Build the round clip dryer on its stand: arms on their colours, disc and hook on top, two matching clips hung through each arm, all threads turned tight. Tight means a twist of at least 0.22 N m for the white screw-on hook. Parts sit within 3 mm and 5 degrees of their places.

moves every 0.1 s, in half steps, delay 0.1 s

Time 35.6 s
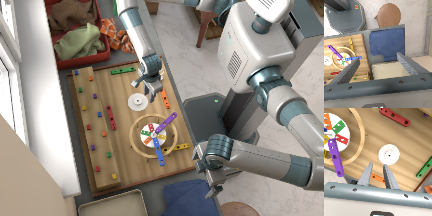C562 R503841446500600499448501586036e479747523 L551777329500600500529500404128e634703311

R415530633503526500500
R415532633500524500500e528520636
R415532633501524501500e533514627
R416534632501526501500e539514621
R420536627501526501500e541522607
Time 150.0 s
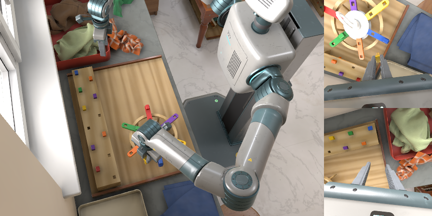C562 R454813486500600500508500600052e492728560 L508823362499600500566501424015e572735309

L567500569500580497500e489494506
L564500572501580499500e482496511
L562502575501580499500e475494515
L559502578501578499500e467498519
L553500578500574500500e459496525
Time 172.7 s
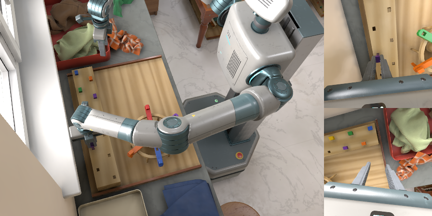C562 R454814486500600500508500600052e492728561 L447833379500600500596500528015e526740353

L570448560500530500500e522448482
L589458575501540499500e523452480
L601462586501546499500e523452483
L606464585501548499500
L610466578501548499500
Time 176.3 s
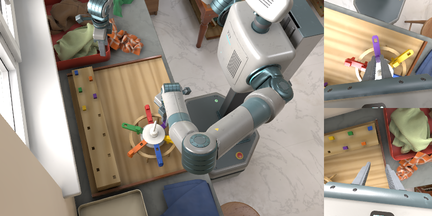C562 R453814486500600500508500600052e492728560 L526839407500600500567500426015e541732334

hold
hold
hold
R488506495500512500500 L503500500500500500513
R474514490500526500500 L503496500
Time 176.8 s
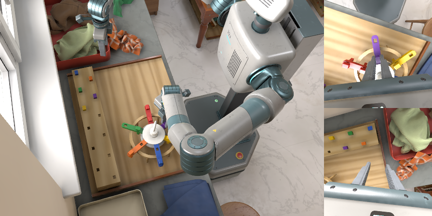C562 R453813486500600500508500600052e492728560 L526840407500600500567500426015e541732333

R454530482500546500500 L503476500e506478503
R439542478500560500476 L503450497
R431552475500570500500 L502426489
R426556474500574500500 L506414476
R425558473501576501500 L508414453
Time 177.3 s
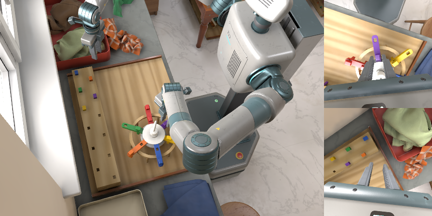C562 R441822482501600500546500589028e486733549 L526831406500600500567500426028e546724331

R425560473500576503500 L511420431
R425562473500576503500 L514430404e605474425
R426562474500574503500 L515438382e622486419
R435562476501566501500 L515446368
R444562479500556503500 L509452362
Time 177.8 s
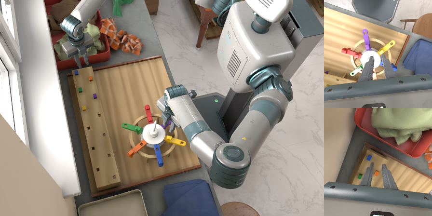C562 R425836476501600500587499549028e481743533 L528815387500600501567501426028e570718315

R463558488500538503500 L497454360
R481550494 L482456359
R494532500 L468456366e571516470
R500516503499502501500 L455456371
L439456377
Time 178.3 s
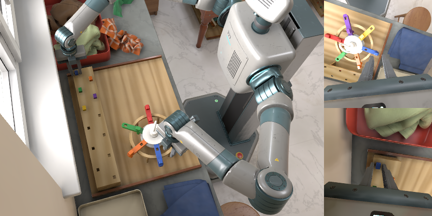C562 R418847474500600500596500529028e479751527 L525806356500600502567501426028e592723304

L426456379
R501498501 L416460381e469496510
L412464385e457492515
L426478406
L444490431496500502500
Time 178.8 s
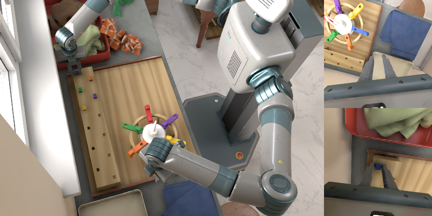C562 R418847474500600500596500529028e479751527 L508797330500600502567501426028e589723305

L468500461
hold
hold
hold
hold
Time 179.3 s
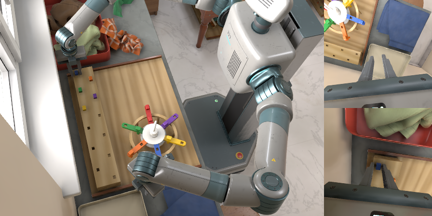C562 R418847474500600500596500529028e479751527 L503797323500600500567500426028e587724305

L500498503
hold
L499496504
hold
L500496506
hold
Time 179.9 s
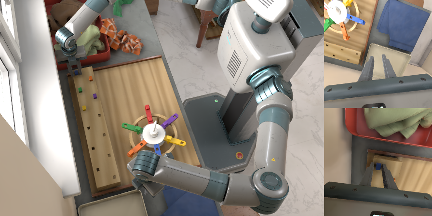C562 R418847474500600500596500529028e479751527 L502797323500600500567500426028e586724306

hold
hold
R501498501500500500472
hold
hold
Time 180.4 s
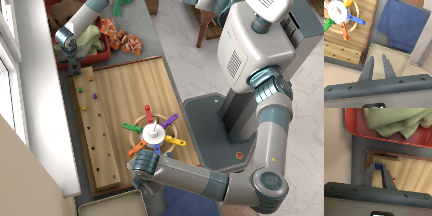C562 R418847474500600500596500529015e479751527 L502797323500600500567500426028e586724306

hold
R501494501
R501472501
R501442501
R503414503
R504402498500498500500e506448497
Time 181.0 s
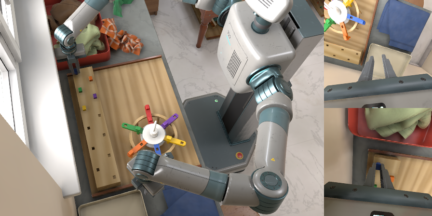C562 R418839474500600500596500529015e480746529 L502797323500600500567500426028e586724306

R510418480500486500500e503456481
R519444452500470500500
R529470424500454500500
R535480402500440500500
R540484388500432500500
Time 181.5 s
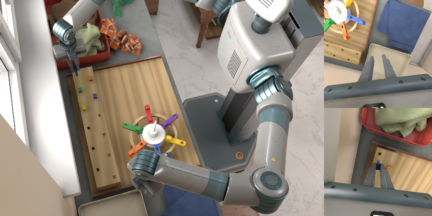C562 R422827463500600499586501551015e480739523 L502797324500600500567500426028e586724306

R541488380501430499500
R542492382501430499500
R542494385500430500500 L501498501
R544492389499430501500
R546492390499430501500
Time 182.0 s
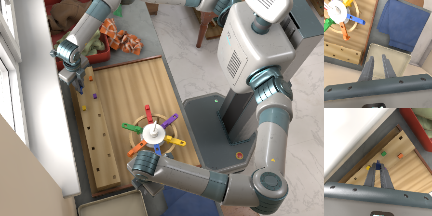C562 R431826436500600500548500588015e480741504 L502797323500600500567500426028e586724306

R550492394499430501500
R556494400500430500500
R562494405500430500500
R568494410497428500500
R574492416497428500500
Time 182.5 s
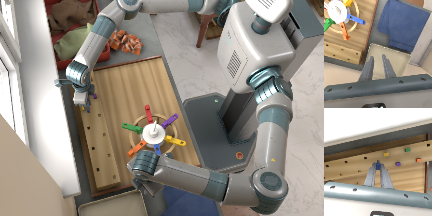C562 R443825414500600500495500600015e483742488 L502797323500600500567500426028e586724306

R581492420497426500500
R588492426500428500500
R593494433500428500500
R598494440500428500500e519492452
R601492445499428499500e518492457
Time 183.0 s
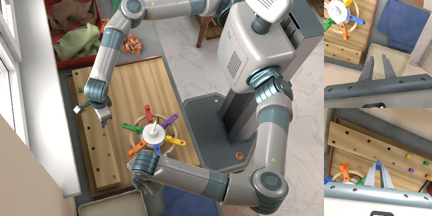C562 R462824397500600500443500582015e487741478 L502797323500600500567500426028e586724306

R608492452499430499500
R613492456499430499500
R616494462500430500500
R617494463500430500500
R619494464500430500500
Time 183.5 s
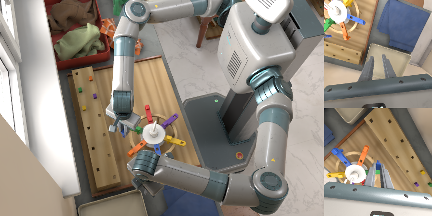C562 R486822387500600500409500541015e491738471 L502797323500600500567500426028e586724306

R619494464499430499500
R620498466499432499500
R616502467499434499500
R596508474500444500500
R573510479500458500500
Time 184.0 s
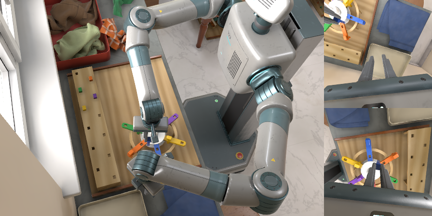C562 R513823378499600500401499487015e496739461 L502797323500600500567500426028e586724306

R542508489501476499500
hold
hold
hold
hold
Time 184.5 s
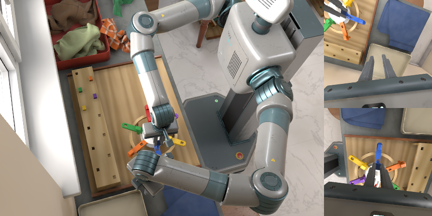C562 R516824377500600500402500480015e497740459 L502797323500600500567500426028e586724306

hold
R503508503499498501500
R504518504499494501500
R504524504
R503520503
R501512501500500500500
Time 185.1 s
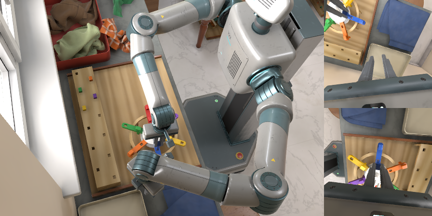C562 R517828377500600500403500477015e497742458 L502797323500600500567500426028e586724306

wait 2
R502498504
hold
R502502504
R501522501
R501544501
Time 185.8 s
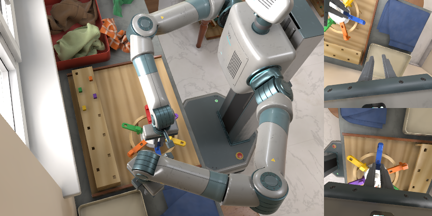C562 R517830377500600500403500478015e497743458 L502797323500600500567500426028e586724306

R501560501
R500558503
R502540504
hold
hold
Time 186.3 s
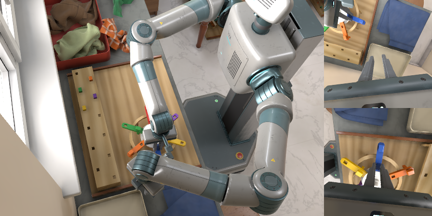C562 R517840377500600500403500478015e497749457 L502797323500600500567500426028e586724306

hold
hold
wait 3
R502500504500500500513
hold
hold
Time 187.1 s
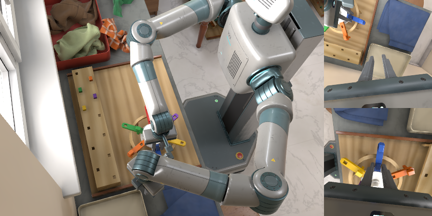C562 R517840378500600500403500478028e497750457 L502797323500600500567500426028e586724306

hold
R501486501
R501466501
R490456502
R471462506
R437478510
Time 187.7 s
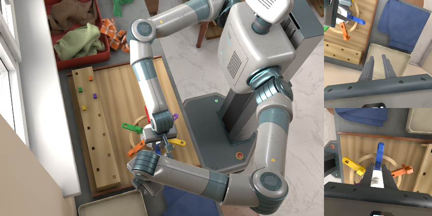C562 R516835377500600500403500477028e496746458 L502797323500600500567500426028e586724306

R402494516500498500500
R372502522
R358506528
R356506534500498500500
R363506541
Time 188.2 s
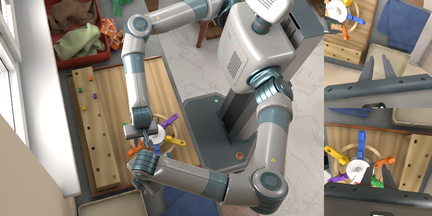C562 R488835382501600500403501476028e491750466 L502797323500600500567500426028e586724306

R372506549499496501500
R381506557
R391506566
R403508574500498503500
R418506582
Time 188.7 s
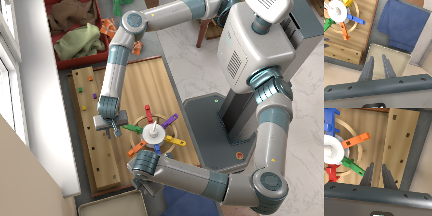C562 R462837394500600499403500474028e487754475 L502797323500600500567500426028e586724306

R429506590501498501500
R443504599e477496576
R453504614500498500500
R461504629
R465506643500498500500
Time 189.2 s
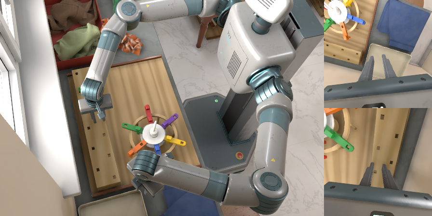C562 R450838414500600500404500473028e481752495 L502797323500600500567500426028e586724306

R469510642500498500500
R473518632
R479528600500498500500
R489542560
R497540524
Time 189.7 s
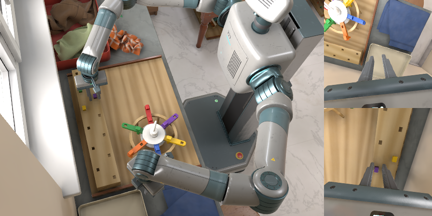C562 R443842441500600499404499471028e478754517 L502797323500600500567500426028e586724306

hold
R500508503
hold
hold
hold
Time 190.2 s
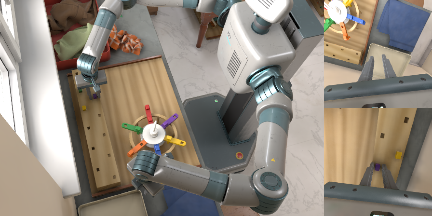C562 R443847443500600500404500471028e478756517 L502797323500600500567500426028e586724306

R501498501500500500472
R501494501
R503472503
R503446503
R503420503500500500500e501454499
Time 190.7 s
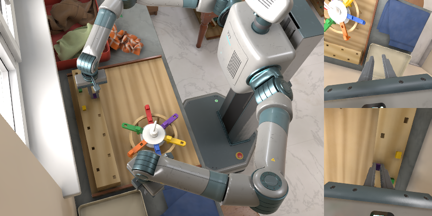C562 R443843443500600500404500471015e478754518 L502797323500600500567500426028e586724306

R507412501
R531428504500508500500
R561454507500518500500
R598472511500530500500
R622480514500538497500
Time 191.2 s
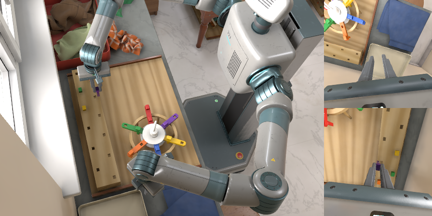C562 R452830443499600500402499480015e479744523 L502797323500600500567500426028e586724306

R638482512500544497500e507466528
R644484511500546497500
R644484501501546499500
R643486494501546499500
R642486480500546497500
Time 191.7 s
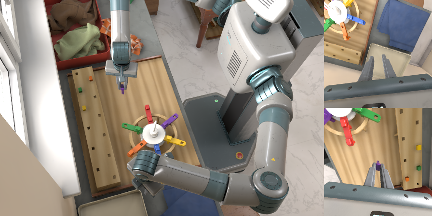C562 R482827444499600500401499514015e481736526 L502797323500600500567500426028e586724306

R640486470499546499500
R637486456499546499500e503474425
R632486447499546499500e508472405
R627486434500546497500e513472388
R624486426500546497500
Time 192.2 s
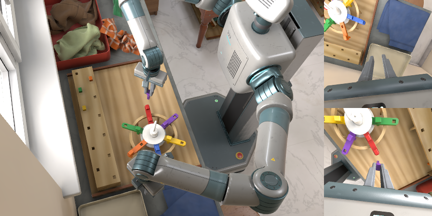C562 R512824434499600500412499547015e482730509 L502797323500600500567500426028e586724306

R622488422499546499500
R615492423499544499500
R596500436499536499500
R571508454499528499500
R541510475
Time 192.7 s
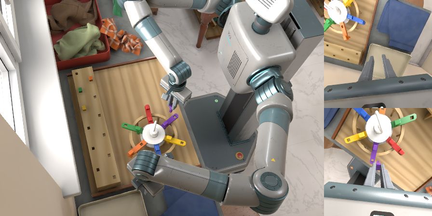C562 R534823418500600500430500571015e488727484 L502797323500600500567500426028e586724306

hold
R506500500500502500500
hold
hold
R501510501
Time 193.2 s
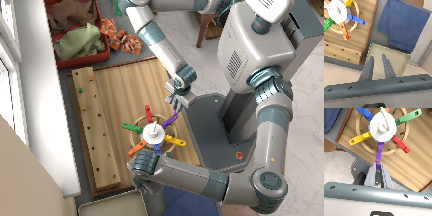C562 R537824417500600500432500574015e489727481 L502797323500600500567500426028e586724306

R501520501
R500524503
R500520503
hold
R503504503
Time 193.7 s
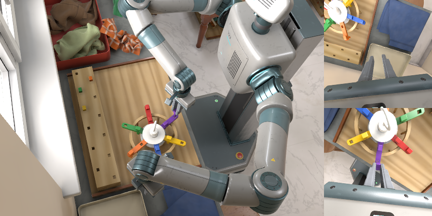C562 R537828417500600500432500574015e489730480 L502797323500600500567500426028e586724306

hold
hold
hold
R501524501
R501546501
R501564501
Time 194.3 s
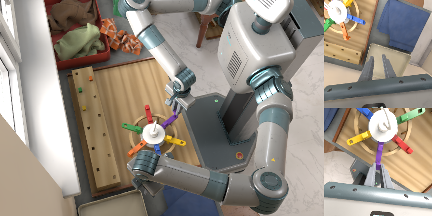C562 R537830417500600500432500573015e488733479 L502797323500600500567500426028e586724306

R500560503e496540486
R500540503
hold
hold
hold
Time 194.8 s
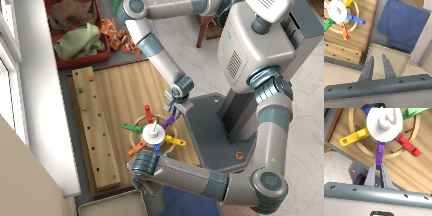C562 R537840417500600500432500573015e488738477 L502797323500600500567500426028e586724306

hold
R501498501
hold
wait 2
R500500503500500500513
hold
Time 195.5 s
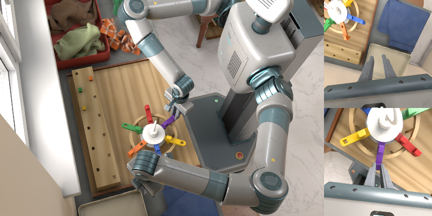C562 R537840417500600500432500573026e488738477 L502797323500600500567500426028e586724306

hold
hold
R501496501
R500482503
R499466504499502501500
R486458512499510501500
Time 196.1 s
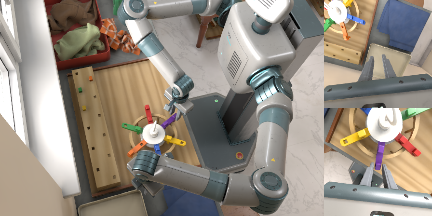C562 R536836417500600500433500574028e488736478 L502797323500600500567500426028e586724306

R468462520500522500500
R437472534500538500500
R412482547500550500500
R395490556500560500500
R388494558500564500500e477494606
